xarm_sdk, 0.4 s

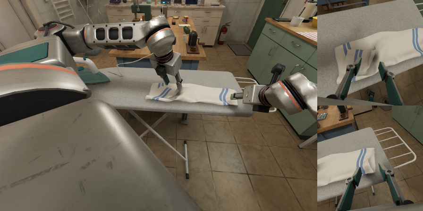R 678 173 951, 58 47 -67, 63 -78 0, 56. L 512 422 966, 43 12 -89, 26 -97 0, 56. Camera 124 63 1328, 46 55 -69, 77 -64 0
right.set_servo_cartesian([677.8, 172.9, 951.4, -179.7, -48.1, 38.6])
right.set_gripper_position(330)
left.set_servo_cartesian([511.5, 422.0, 966.1, -180.0, -26.7, 15.0])
left.set_gripper_position(329)

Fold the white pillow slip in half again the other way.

right.set_servo_cartesian([677.8, 172.9, 951.5, -179.7, -48.1, 38.6])
left.set_servo_cartesian([519.8, 454.6, 956.8, -180.1, -27.5, 17.6])
left.set_gripper_position(163)
